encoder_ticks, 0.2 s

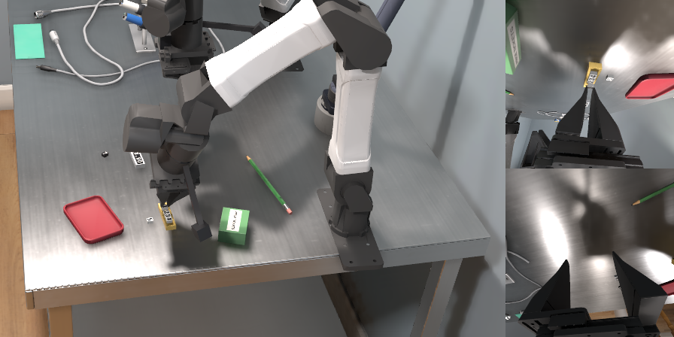R joints 50 29 73 80 89 47, 269 1 102, -3 0 -100, -5 100 0, 75. L joints -1 5 122 43 58 -81, 369 251 29, 15 -53 -84, 98 15 9, 9. Camera 492 1324 939, -19 -77 -61, -98 17 9
2614,2377,2875,2953,3060,2582,75,2039,2104,3440,2536,2710,1129,9

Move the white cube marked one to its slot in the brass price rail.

2614,2377,2875,2953,3060,2582,75,2034,2108,3440,2536,2710,1129,0
